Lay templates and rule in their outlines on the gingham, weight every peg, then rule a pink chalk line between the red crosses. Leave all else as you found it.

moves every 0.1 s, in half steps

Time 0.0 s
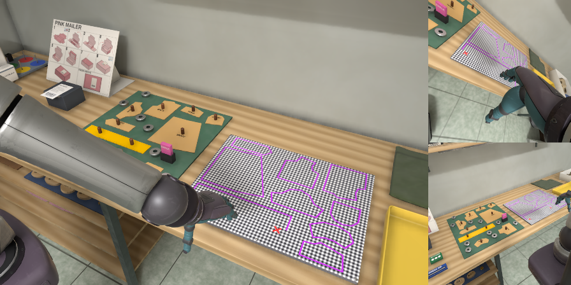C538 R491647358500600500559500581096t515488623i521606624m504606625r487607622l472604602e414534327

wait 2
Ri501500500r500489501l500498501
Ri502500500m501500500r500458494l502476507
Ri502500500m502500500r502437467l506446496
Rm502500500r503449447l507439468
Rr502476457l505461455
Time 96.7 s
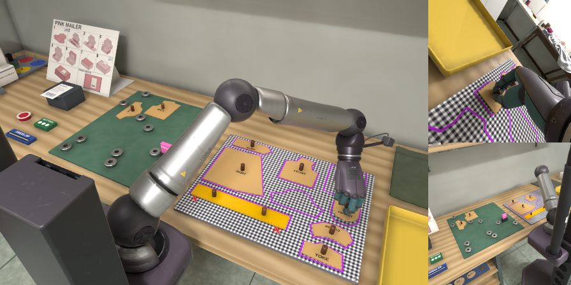C538 R590677397500600500492500400004t515536624i524554625m506557625r490543556l478542551e509594406

R497526499
R497518499
R497510499
hold
hold
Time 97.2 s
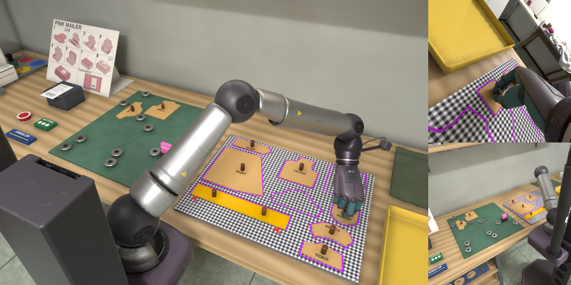C538 R590680398500600500494500400004t515536624i524553625m506557625r490543556l478542551e509595406

R499500498
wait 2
Rt501507498i499497499m500496498
Rt501500500i500501500m500499500
Rt500498500i500502500m500502500
Rt500496500i500504500m500504500
Rt500493500i500511500m500509500r500499502l500499501
R497500499t500493500i500511500m500508500r500500504l501498505
Rt500497500i499507500m501504500r500499504l500499504
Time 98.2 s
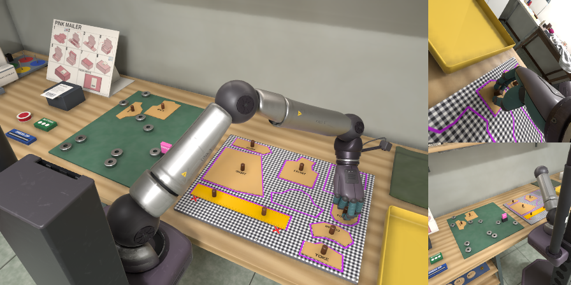C538 R590680397500600500494500400020t515529625i524563625m506565625r490542558l478540552e510595406

Rr500498506l501498504
R498494501t500496500i500504500m500504500r500498505l501499504
R498484501i500504500m500504500r500499504l501499504
R490464507500494500500
R477438521500486500500r500500502
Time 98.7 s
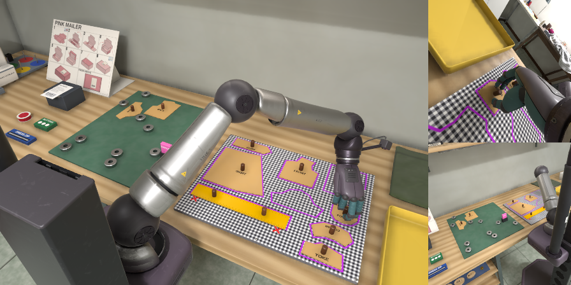C538 R590678398500600500494500400030t515524624i524569625m506569625r490541565l479539559e509594406

R454428543499470498500l500500501
R427434570499450498500
R403454593500434500500e390414499
R386474608500420500500e385416493
R377488617500414500500e386426486
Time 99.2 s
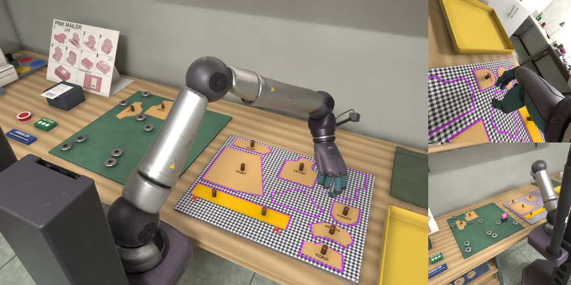C538 R577668412500600500527500404031t515524624i524570625m506570625r490540566l478539559e492580406

R375496621500412500500e393436482
R374498623500412500500e403446477
R374500623500410500500
R374500623500410500500
R372500624500410500500
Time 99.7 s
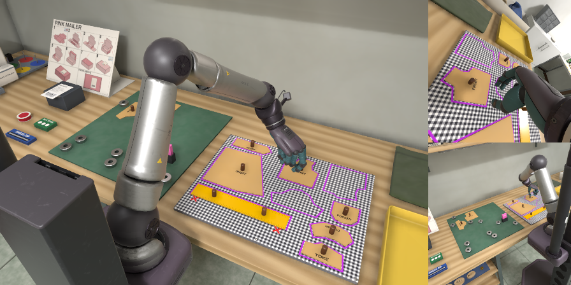C538 R552667436500600500577500437031t515524624i524570625m506570625r490540566l478539559e472569402

R374500623500412500500
R373500622500412500500
R373500622500410500500
R373498622500410500500
R373498622501410502500
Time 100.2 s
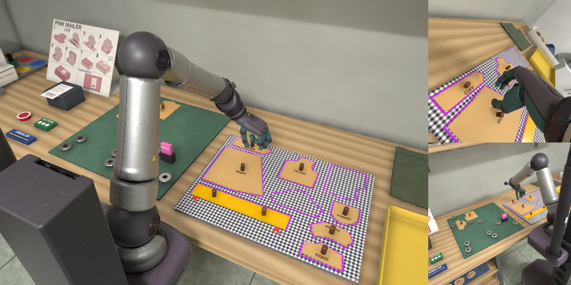C538 R528668461501600499600499492031t515524624i524570625m506570625r490540566l478539559e462565398

R374498623501410502500
R376500622501412502500e497500504
R376498622500412500500e505504511
R376500622503412501500
R376498622503410501500
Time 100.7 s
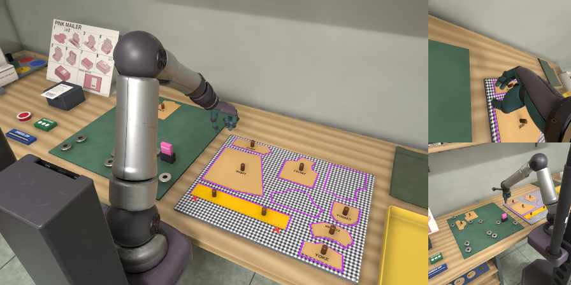C538 R503668486501600499586500551031t515524624i524570625m506570625r490540566l478539559e461565399

R376500622503410501500
R377498622501410502500
R377498622501412502500
R377498622501412502500
R377498622503412501500
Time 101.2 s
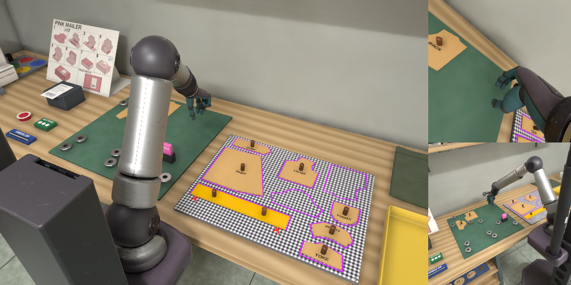C538 R478668510501600499541501591031t515524624i524570625m506570625r490540566l478539559e468571408

R378498623503412501500
R380498622501412502500e580608590
R380496622502412504500
R390498615502418504500
R403502602502426504500
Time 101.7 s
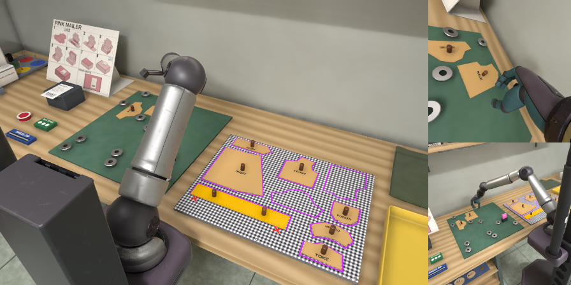C538 R453668535501600499482501598031t515524624i524570625m506570625r490540566l478539559e481591426

R427514577502442504500
R451528549501462502500
R475532526501478502500
R489528510
R497518504
